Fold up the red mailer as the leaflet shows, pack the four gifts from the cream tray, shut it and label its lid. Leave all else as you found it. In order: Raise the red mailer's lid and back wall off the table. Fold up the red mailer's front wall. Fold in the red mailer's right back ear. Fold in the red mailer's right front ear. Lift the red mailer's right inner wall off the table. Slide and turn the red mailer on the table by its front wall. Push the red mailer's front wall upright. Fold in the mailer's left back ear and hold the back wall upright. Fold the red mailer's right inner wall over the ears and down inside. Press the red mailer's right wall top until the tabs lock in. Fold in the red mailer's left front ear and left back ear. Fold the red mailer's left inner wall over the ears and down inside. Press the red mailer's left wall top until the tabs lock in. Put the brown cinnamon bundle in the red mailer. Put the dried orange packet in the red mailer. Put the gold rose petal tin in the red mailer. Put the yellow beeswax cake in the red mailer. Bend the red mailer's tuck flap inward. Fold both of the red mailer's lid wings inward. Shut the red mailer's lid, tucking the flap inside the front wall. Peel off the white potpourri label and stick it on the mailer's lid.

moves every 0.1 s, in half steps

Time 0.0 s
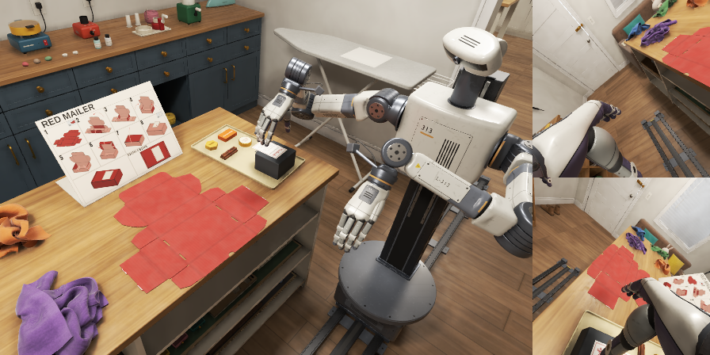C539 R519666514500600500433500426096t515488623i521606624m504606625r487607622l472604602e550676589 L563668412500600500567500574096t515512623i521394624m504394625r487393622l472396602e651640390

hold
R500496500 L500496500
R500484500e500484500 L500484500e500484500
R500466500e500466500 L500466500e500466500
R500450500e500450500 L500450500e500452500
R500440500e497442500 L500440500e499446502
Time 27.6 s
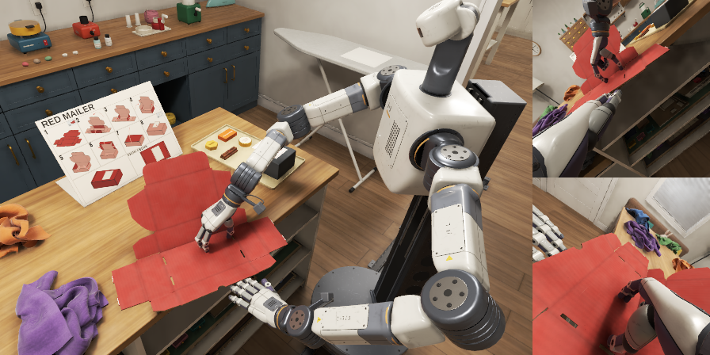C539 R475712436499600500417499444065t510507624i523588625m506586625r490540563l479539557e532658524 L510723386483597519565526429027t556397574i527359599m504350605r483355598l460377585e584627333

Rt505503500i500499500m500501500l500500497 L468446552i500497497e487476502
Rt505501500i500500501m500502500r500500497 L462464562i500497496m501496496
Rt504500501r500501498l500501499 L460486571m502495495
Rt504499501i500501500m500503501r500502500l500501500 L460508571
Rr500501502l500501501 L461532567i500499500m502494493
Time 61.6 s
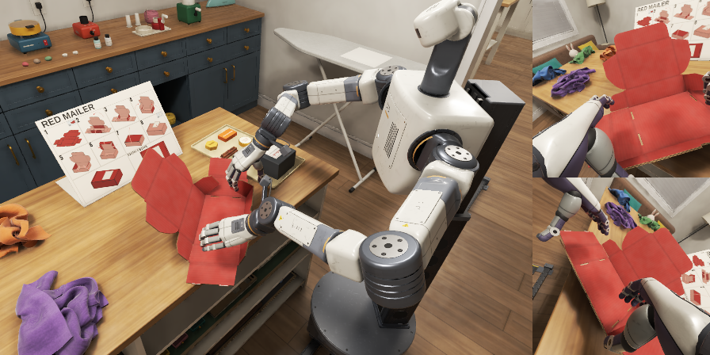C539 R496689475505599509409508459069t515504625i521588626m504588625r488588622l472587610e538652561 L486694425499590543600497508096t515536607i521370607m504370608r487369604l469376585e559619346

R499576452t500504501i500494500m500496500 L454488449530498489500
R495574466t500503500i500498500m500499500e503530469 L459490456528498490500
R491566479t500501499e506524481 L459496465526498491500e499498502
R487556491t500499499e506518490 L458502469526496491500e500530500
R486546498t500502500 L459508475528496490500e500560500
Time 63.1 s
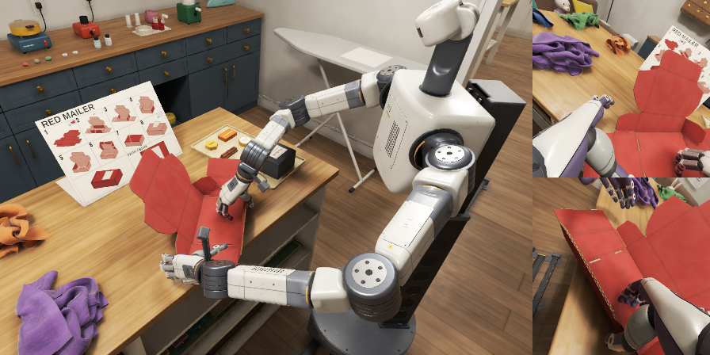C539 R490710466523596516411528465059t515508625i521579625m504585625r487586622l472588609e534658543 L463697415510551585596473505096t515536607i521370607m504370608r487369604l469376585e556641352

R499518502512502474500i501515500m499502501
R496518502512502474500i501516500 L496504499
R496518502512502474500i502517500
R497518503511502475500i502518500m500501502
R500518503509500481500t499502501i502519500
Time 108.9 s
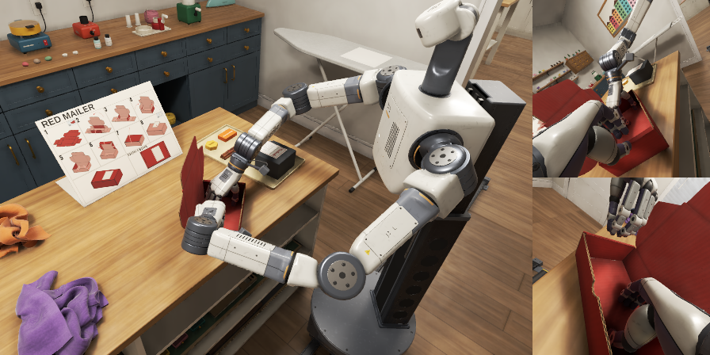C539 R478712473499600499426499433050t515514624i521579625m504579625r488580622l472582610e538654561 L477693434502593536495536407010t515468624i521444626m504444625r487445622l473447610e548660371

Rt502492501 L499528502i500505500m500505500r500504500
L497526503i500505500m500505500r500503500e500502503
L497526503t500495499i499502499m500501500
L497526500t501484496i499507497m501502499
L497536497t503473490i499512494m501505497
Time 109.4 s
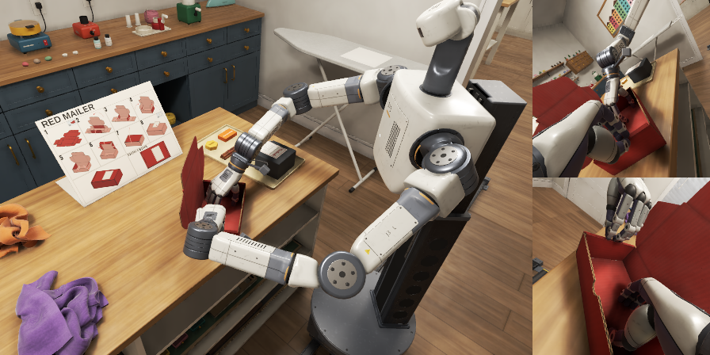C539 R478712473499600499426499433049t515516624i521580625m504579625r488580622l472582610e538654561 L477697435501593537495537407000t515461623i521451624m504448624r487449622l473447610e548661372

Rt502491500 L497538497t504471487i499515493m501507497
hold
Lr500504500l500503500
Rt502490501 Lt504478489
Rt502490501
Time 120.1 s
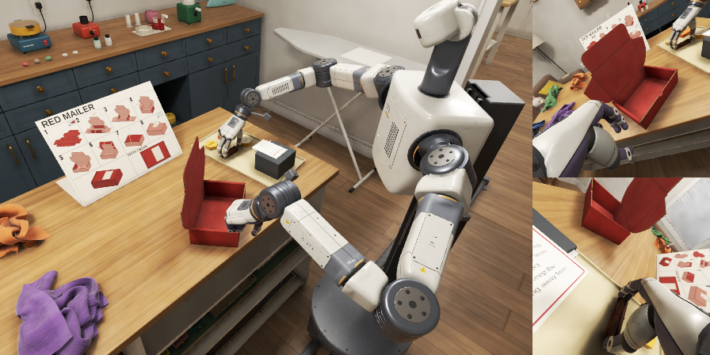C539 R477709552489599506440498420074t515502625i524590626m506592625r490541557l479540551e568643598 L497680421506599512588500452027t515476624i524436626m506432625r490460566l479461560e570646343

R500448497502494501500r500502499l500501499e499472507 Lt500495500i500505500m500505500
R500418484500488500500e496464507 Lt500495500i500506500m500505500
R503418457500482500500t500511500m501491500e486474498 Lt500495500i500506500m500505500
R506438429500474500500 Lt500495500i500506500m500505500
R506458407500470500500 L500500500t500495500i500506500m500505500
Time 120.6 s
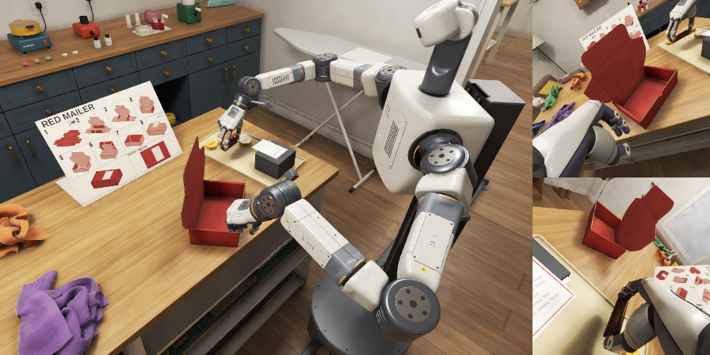C539 R477694545488599505450498413072t516503625i524588626m506594625r490542556l478541550e566638599 L497680421506599512588500452012t515469625i524444626m506440626r490460566l479461560e570646343

R507470397498470499500 Lt500495500i500506500m500505500
R508478390498472499500 Lt499495500m500506500
R509486389500476500500e451504462 Lt499495500m500506500
R509494389500480500500e449504458 Lt500495500m500505500
R509498389500482500500e450508454 Lt500494500
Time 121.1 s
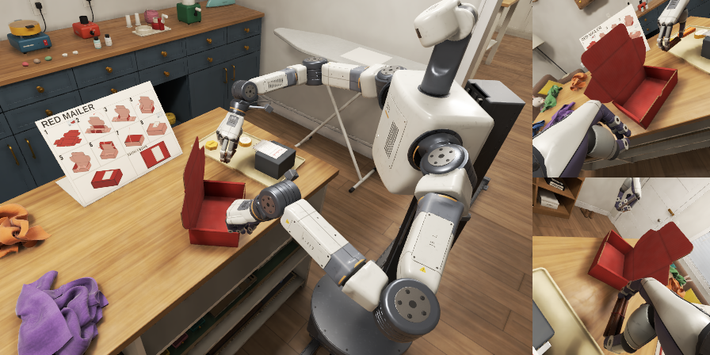C539 R479689519487599502471498404072t516503625i524588626m506594625r490542556l478541550e555639590 L497680421506599512588500452000t515462625i524450626m506448626r490460566l479461560e570646343

R508502387500482500500e448510447 Lt500498499m500501499
R509502386500482500500e448510441 Lt500494498i499502499m500503498r500499498l500500499
R509502386500484500500e451506441 Lt501492497i499504498m500505498r500500497l500500497
R509500386498484499500 Lt501490497i498505498m500505498r500500497l501500497
R508500390500484500500 Lt501497499i499502499m500502499r500500497
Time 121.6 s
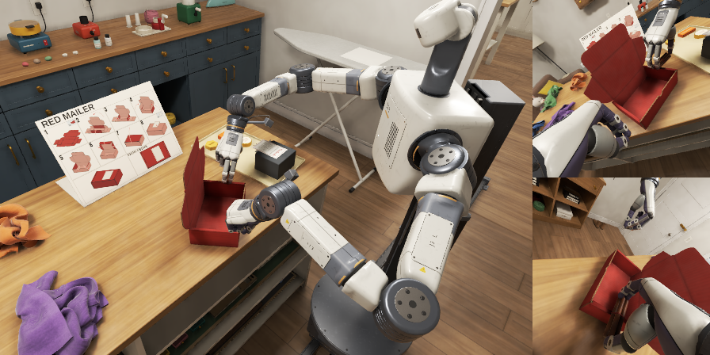C539 R481689491488599500485498401072t516503625i524588626m506594625r490542556l478541550e542641576 L497680421506599512588500452000t515458624i524450625m506450625r490460564l479461558e570646343

R509510399500484500500 Lr500500497l501499498
R507530419499486502500 Ll500500498
R506556441 Lr500499498l500499498
R502578473500496500500
R501584493t498510500m500490500r500501500e504534483
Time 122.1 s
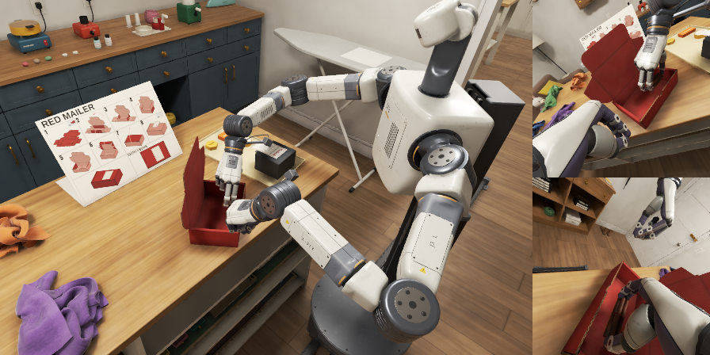C539 R483697473488599499494498400072t516503625i524588626m506594625r490542556l478541550e536647562 L497680421506599512588500452000t515459624i523450625m506450625r490460561l479460555e570646343

R502574501e508528491
R500548503t499506500i500499500m500494500
R500522500t501501500i501500500m500499500r500499500
Rt501498500i500502500m500502500
Rt501497500i500505500m500504500
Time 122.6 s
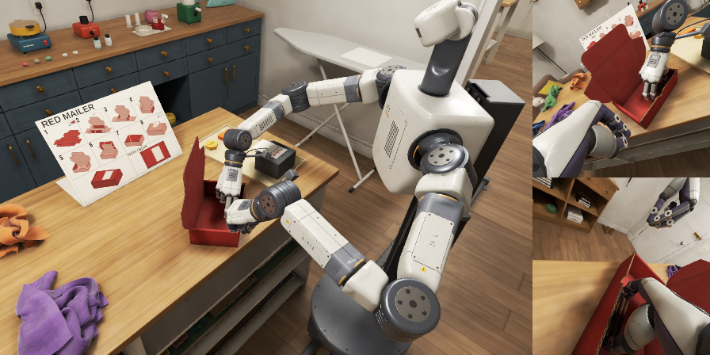C539 R483710473488599499495498400074t515502624i524588626m506594626r490542556l478541550e537652561 L497680421506599512588500452000t515459624i523450625m506450625r490459560l479460555e570646343

Rt500496500i499506500m500505500
Ri500507500m500503500r500500501l500500501
R500500500t500497500i500505500m501500500r500499504l501498503
Rr500499503l500499504
Ri500502500m500499500r500499507l501497504
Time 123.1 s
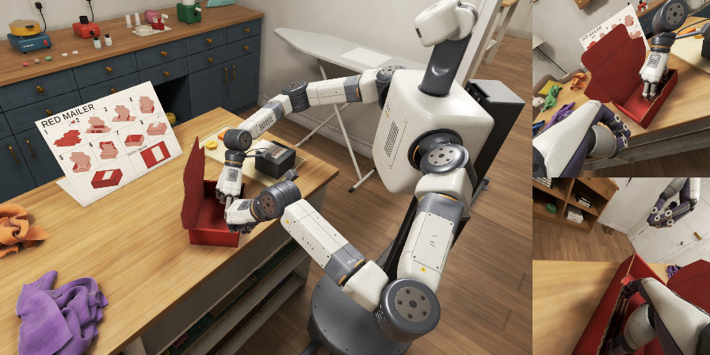C539 R483710473488599499495498400085t515497624i524596626m506598626r490541559l478540553e537652561 L497680421506599512588500452000t515459624i523450625m506450625r490459560l479460555e570646343

Rr500499505l500499505
hold
Rr500500502
Rr500500502l501500502
R500498500
R500466500
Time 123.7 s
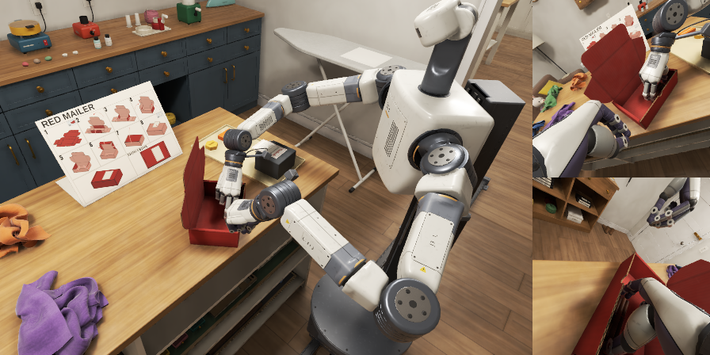C539 R483710473488599499495498400086t515497624i524598626m506598626r490540565l479539559e537652561 L497680421506599512588500452000t515459624i523450625m506450625r490459560l479460555e570646343

R499424502
R497404513499502502500
R498416530500504500500
R497446558502510501500e515466550
R493470581502514504500e529472565
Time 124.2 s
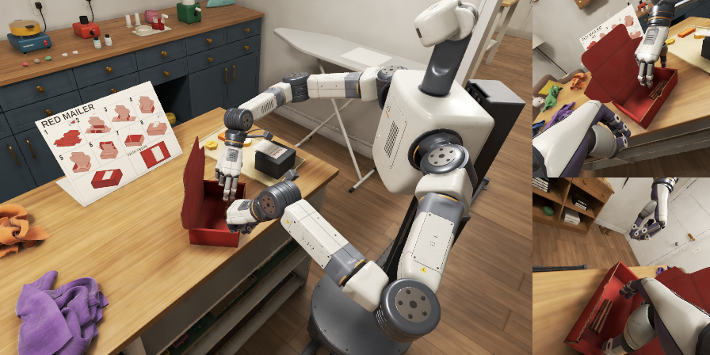C539 R482692478487599499492498400086t515497624i524598626m506598626r490540566l479539559e537644567 L497680421506599512588500452000t515459624i523450625m506450625r490459560l479460555e570646343

R491490601502516504500
R491498608502516504500
R491502611502518504500
R491502611502518504500
R491500608502518504500
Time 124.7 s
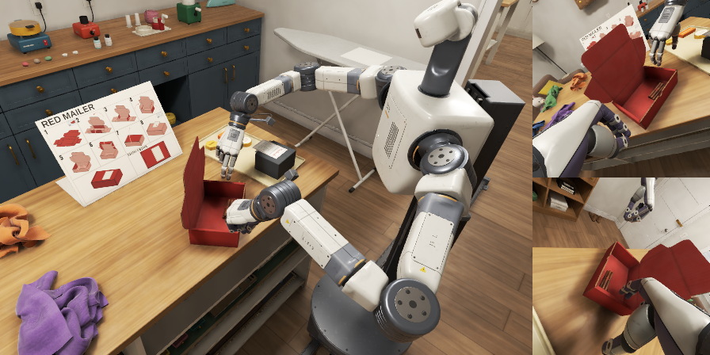C539 R480691504483598503477499403086t515497624i524598626m506598626r490540566l479539559e549641584 L497680421506599512588500452000t515459624i523450625m506450625r490459560l479460555e570646343

R489500610503518505500e552484553
R489500610503518505500e550482549
R491500611503518505500e551486545
R491502611502518504500e548488539
R489504610502516504500
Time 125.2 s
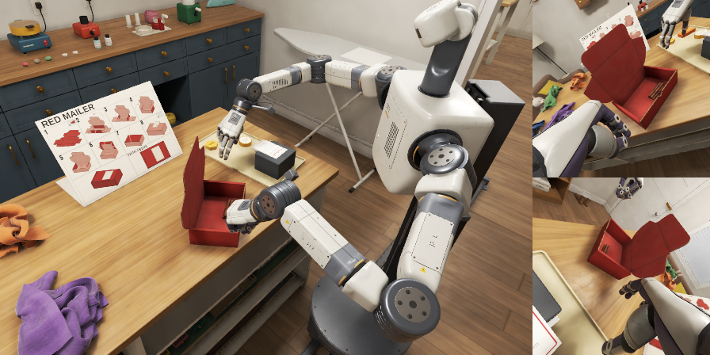C539 R477691532479598508463500407086t515497624i524598626m506598626r490540566l479539559e562638596 L497680421506599512588500452000t515459624i523450625m506450625r490459560l479460555e570646343

R489508610502516504500
R491512608502516504500
R491514608502514504500
R491516611502514504500
R489516610503514505500
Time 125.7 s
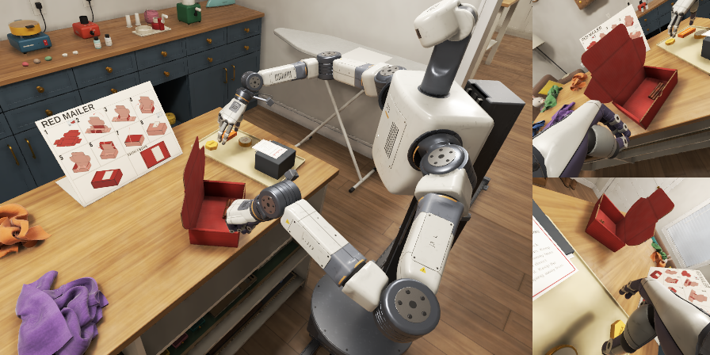C539 R475693559477597511451499413086t515497624i524598626m506598626r490540566l479539559e572637602 L497680421506599512588500452000t515459624i523450625m506450625r490459560l479460555e570646343

R491516608503514505500
R489516610502514504500e519496509
R490516606502514504500e513496506
R492512576
R497506534502506501500
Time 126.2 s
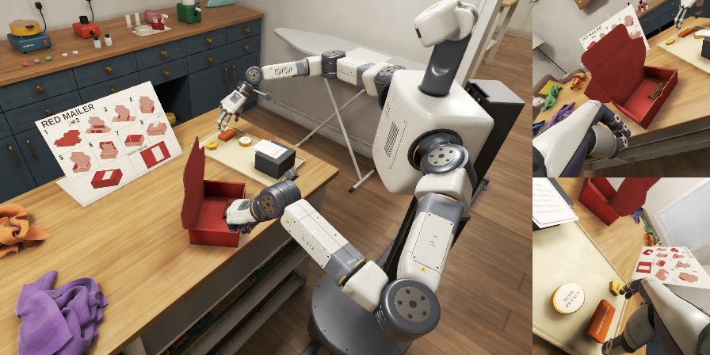C539 R473697584475596516442498419086t515497624i524598626m506598626r490540566l479539559e576637604 L497680421506599512588500452000t515459624i523450625m506450625r490459560l479460555e570646343

hold
hold
hold
hold
R499530502500498500500
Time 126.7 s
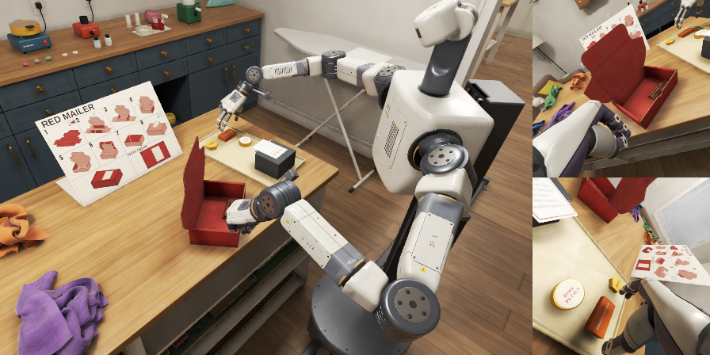C539 R472697585475596516441498419086t515497624i524598626m506598626r490540566l479539559e576637604 L497680421506599512588500452000t515459624i523450625m506450625r490459560l479460555e570646343

R497558500500496500500
R497566500
R497548500500498500500t500505500i500496500m500496500
R499526502
Rm500496500
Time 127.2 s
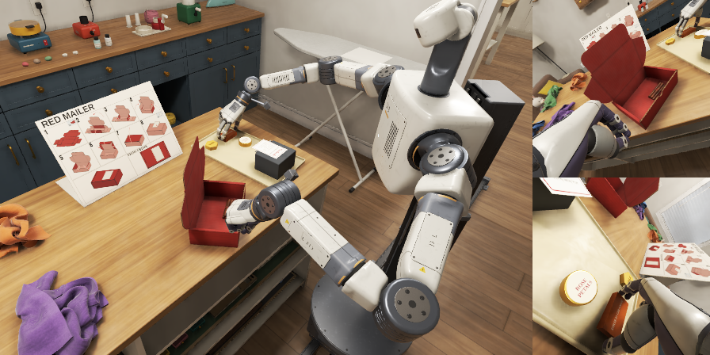C539 R472709585475596515443498418081t515499625i524595626m506596626r490540566l479539559e574642602 L497680421506599512588500452000t515459624i523450625m506450625r490459560l479460555e570646343

Rt499504500i500497500m500495500
Rt499504500i500496500m500495500
Rt500504500m500495500
Rt500499500i500497500m501500500
Rt500502500i500501500m500499500
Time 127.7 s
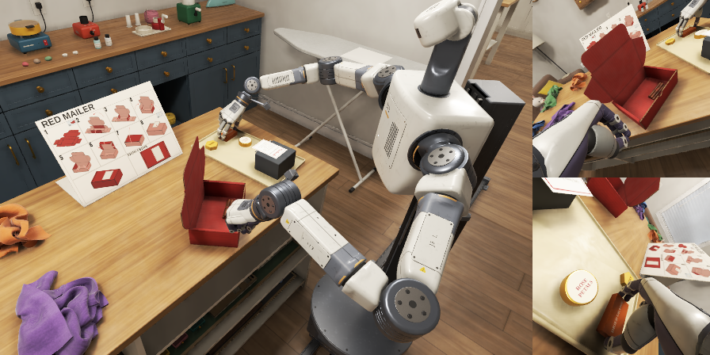C539 R472709585475596515443498418073t515502624i524591626m506590626r490540566l479539559e574642602 L497680421506599512588500452000t515459624i523450625m506450625r490459560l479460555e570646343

R500478497500498500500t500507500i500499500m500497499r500500499l500501499
R500436494500494500500t501513500i500497500m500495499r500500497l500500497
R503414476500488500500i499494500m500495499
R510426445500482500500t500511500i499491500m500495500r500500497l501500497e503472508
R517452414500478500500i499490500m500494500r500500497l501501498e499480504
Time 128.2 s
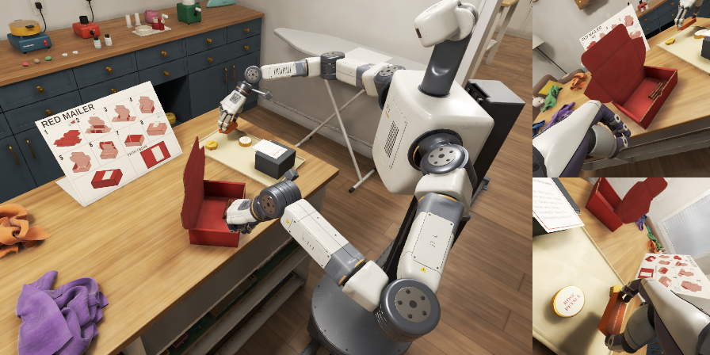C539 R473695578474596513451498413068t515506624i524591625m506587625r490540562l479539556e575637603 L497680421506599512588500452000t515459624i523450625m506450625r490459560l479460555e570646343

R518468397500478500500t500511500l501501498e494488500
R519478390500478500500r500500497l500500498e488498495
R519480384498476499500t501512500l500500498e479500490
R512484383498478499500r500500497l500500498
R505490382500482500500
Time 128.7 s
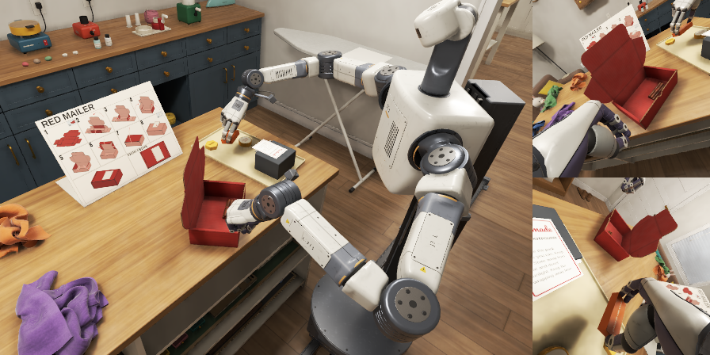C539 R477690553472596509466499406067t514506625i524590625m506586625r491540559l479540553e571636602 L497680421506599512588500452000t515459624i523450625m506450625r490459560l479460555e570646343

R497496381500486500500
R492498381500488500500r499501499l500501499
R490502380498488499500e439510457
R489502382497488500500
R488500383499486502500r500501499l500501499
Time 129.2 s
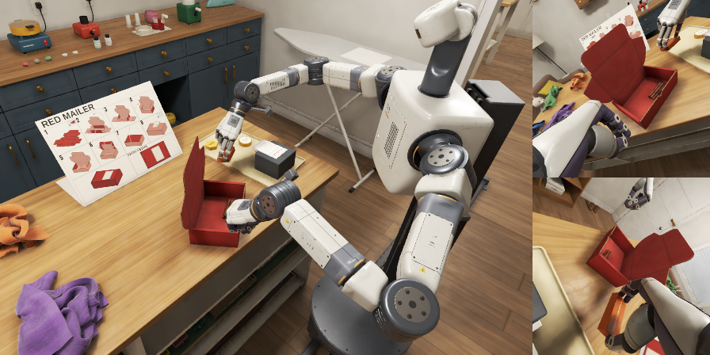C539 R475689521471596505478498402067t515506625i524590625m506586625r490541557l479541552e558639593 L497680421506599512588500452000t515459624i523450625m506450625r490459560l479460555e570646343

R489500382500486500500
R490500380500488500500
R489500379500488500500t502512500r500502499e441504433
R489502382500488500500
R489500382499488502500
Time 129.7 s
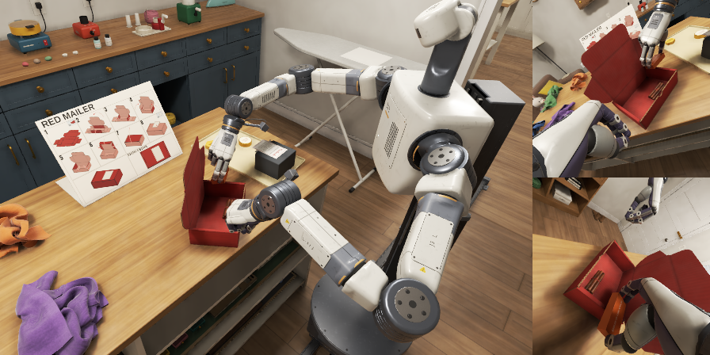C539 R472690491471596502489499401067t515506625i524590625m506586625r490543556l478541551e543641576 L497680421506599512588500452000t515459624i523450625m506450625r490459560l479460555e570646343

R491510391499488502500
R491524407499490502500
R494552437500494500500
R498580466
R499588492e504538480
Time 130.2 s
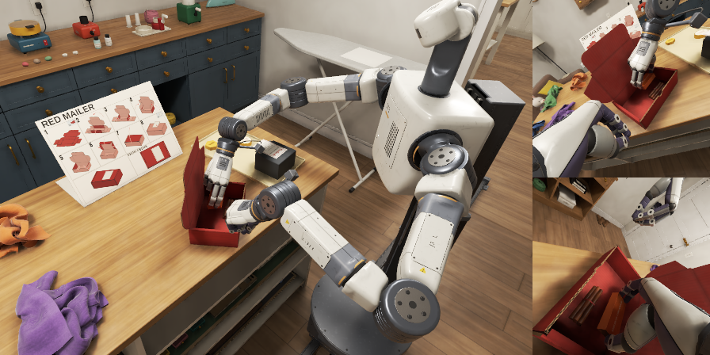C539 R471701474471596500494498400067t515506625i524590625m506586625r490543556l478541551e535648560 L497680421506599512588500452000t515459624i523450625m506450625r490459560l479460555e570646343

R500572500e506528490
R500546503t500506500i500496500m500498500
Rt499500500i500500501m500500501
Rt500498500i500503500m500503500
Rt500496500i500505500m500505500
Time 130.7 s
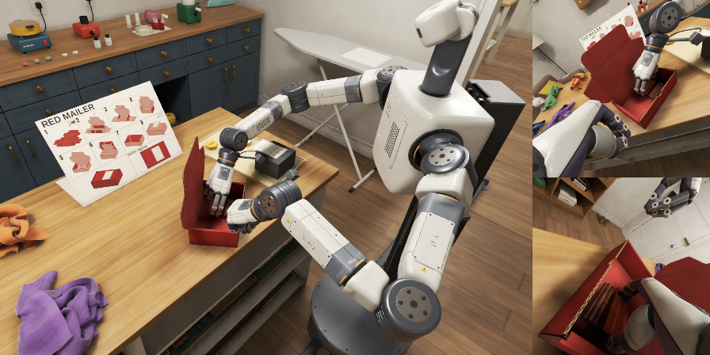C539 R471709474470595499495497400071t515504624i524592626m506586625r490543556l478541551e536652559 L497680421506599512588500452000t515459624i523450625m506450625r490459560l479460555e570646343

Rt500493500i500507499m500510500r500499502l500499501
R499506502i500503500m500511501r500497503l500498505
Rt500497500m500508500r500499505
Rm500502500r500499503
Rm500498500r500501505
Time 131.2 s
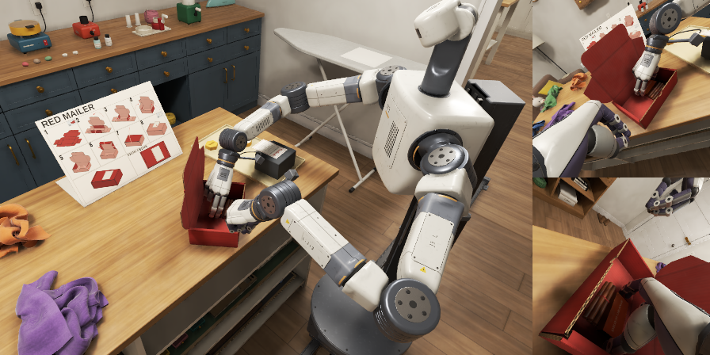C539 R471710474471596500494498400084t515498624i524596625m506598625r490541560l478539555e536652559 L497680421506599512588500452000t515459624i523450625m506450625r490459560l479460555e570646343

Rr500499505l501500502
Rr500499505
hold
Rl500500502
R500492500
R500456500l500500502
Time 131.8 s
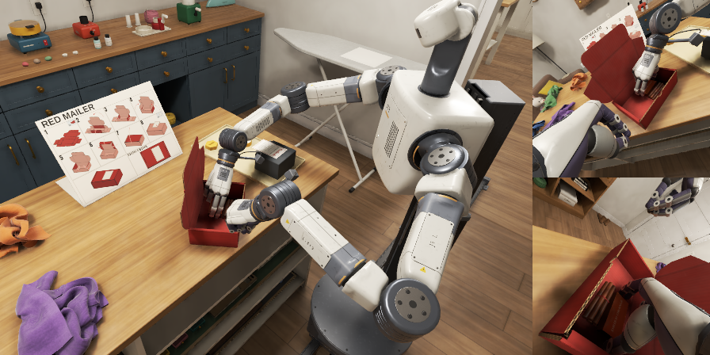C539 R471709474471596500494498400083t515498625i524596625m506596625r490540566l479539558e536652559 L497680421506599512588500452000t515459624i523450625m506450625r490459560l479460555e570646343

R500420503t500505500i500495500m500495500
R502406515500502500500
R508424533500504500500i500495500m500495500
R514452563500510500500i500499500m501500500e521472558
R519478585500516500500t500504500i500497500m500498500r500500499e538478575
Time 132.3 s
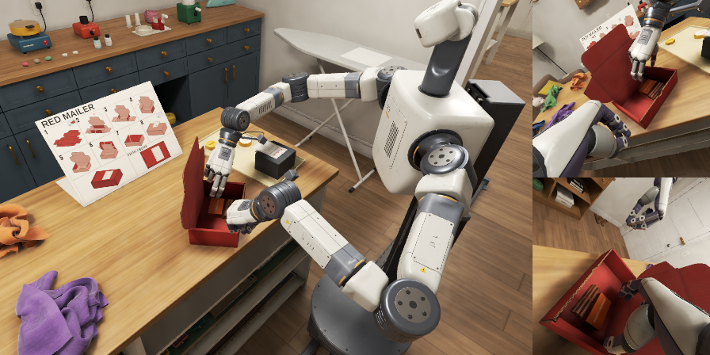C539 R472692480470595501492498400073t515503625i524591625m506591625r490540566l479539559e537644567 L497680421506599512588500452000t515459624i523450625m506450625r490459560l479460555e570646343

R521494603498520499500t500502500m500498500r499500500
R523498608498520499500t500503500
R523500608498520499500t500499500m500499500r500500501
R523500608500520500500t499500500m500499500
R523502608500518500500
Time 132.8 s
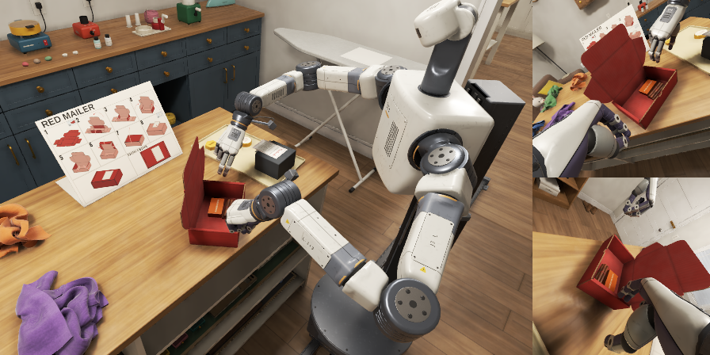C539 R478691506471596505475497403069t515505625i524589625m506589625r490540566l479539560e552641587 L497680421506599512588500452000t515459624i523450625m506450625r490459560l479460555e570646343

R523500608499518502500e570482563
R523502608499520502500e571478559
R523504608500520500500
R523506605498518499500
R522508606498516499500
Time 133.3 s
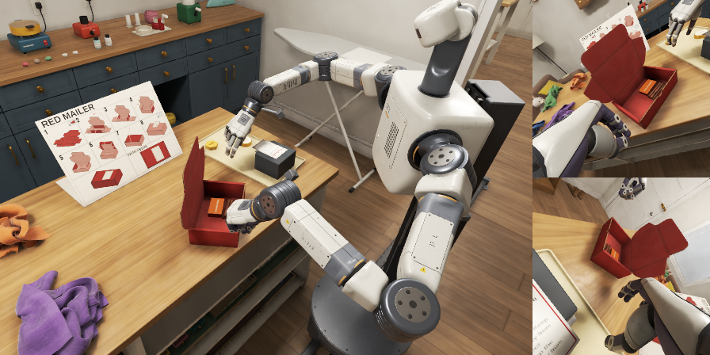C539 R483691533471595509459496409068t515505625i524588625m506588625r490540566l479539560e570637601 L497680421506599512588500452000t515459624i523450625m506450625r490459560l479460555e570646343

R523514608500516500500
R523516608500516500500
R523518608500516500500
R522518606500516500500
R523518608500516500500
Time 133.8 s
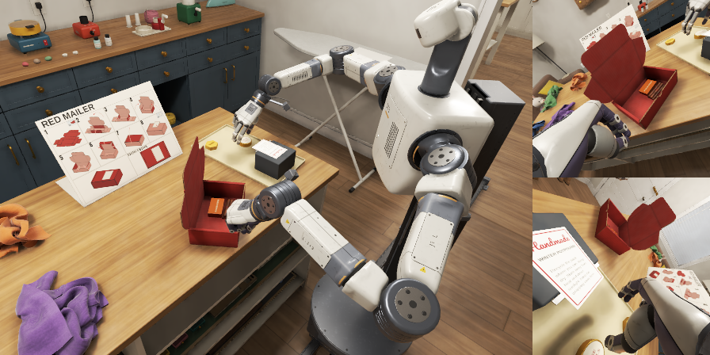C539 R489695559473595512447495415068t515505625i524588625m506588625r490540566l479539560e586632608 L497680421506599512588500452000t515459624i523450625m506450625r490459560l479460555e570646343

R521516601500516500500
R514510566
R505504528500504500500
hold
R498500499
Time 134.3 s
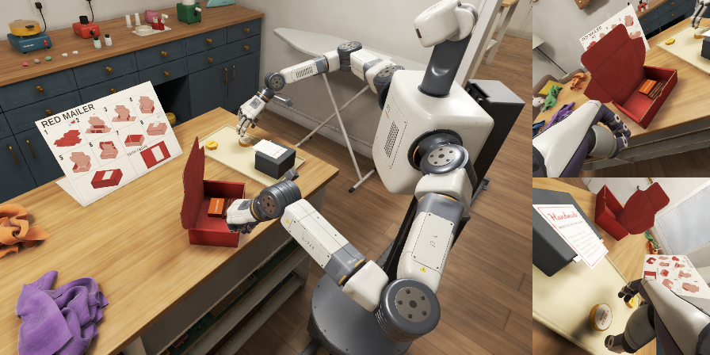C539 R492697574473595513441495419068t515505625i524588625m506588625r490540566l479539560e592630610 L497680421506599512588500452000t515459624i523450625m506450625r490459560l479460555e570646343

hold
R500518500
R497548503
R497564503
R499558502
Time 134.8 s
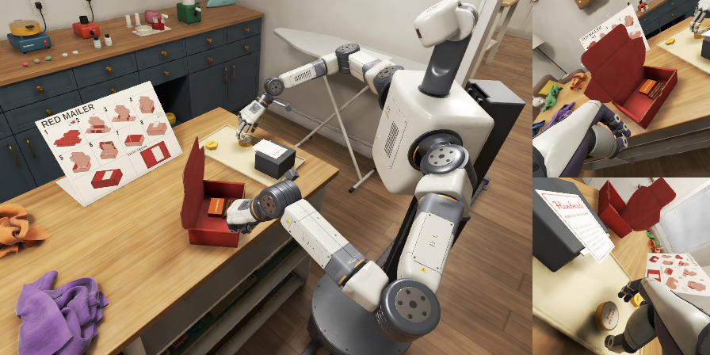C539 R492704574474595513441495419068t515505625i524588625m506588625r490540566l479539560e591632609 L497680421506599512588500452000t515459624i523450625m506450625r490459560l479460555e570646343

R500536500t500504500i500495500m500495500e490506496
R502516501
R500504500i500495500m500495500
R500502500t500504500i500495500m500495500
Rt500504500i500495500m500495500
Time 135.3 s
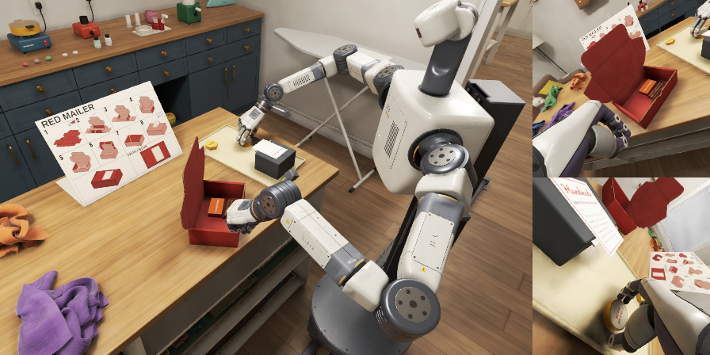C539 R492709574473595514441495419058t515509625i524583625m506583625r490540566l479539560e589633609 L497680421506599512588500452000t515459624i523450625m506450625r490459560l479460555e570646343

Rt500504500i500495500m500495500
Rt500504500i500495500m500495500
Rt500504500i500495500m500495500
Rt501500500i500499500m500499500
R500492500t501505500i499499500m500498499r500500499l500500499
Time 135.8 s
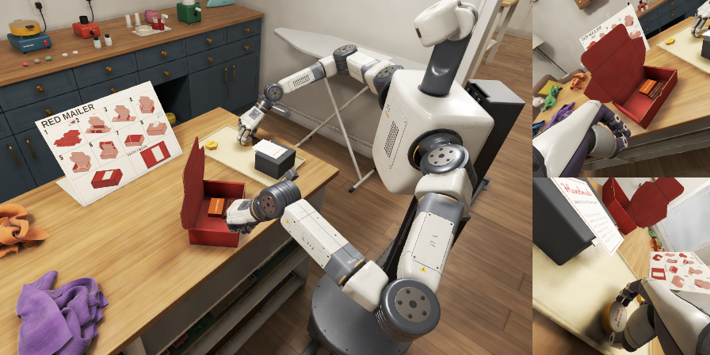C539 R492709574473595514441495419051t515511625i524577626m506577626r490540566l479539560e589633609 L497680421506599512588500452000t515459624i523450625m506450625r490459560l479460555e570646343

R498458496500496500500t501510499i499497500m500497499r500500497l500500497
R496420489500490500500t500513498i499495499m500495498l501500497
R493416462500484500500t500511499m500496499r500500497
R488438431500480500500t500511499i500491499m500494499r500500497l501501498
R481464404500478500500r500500497l501500498
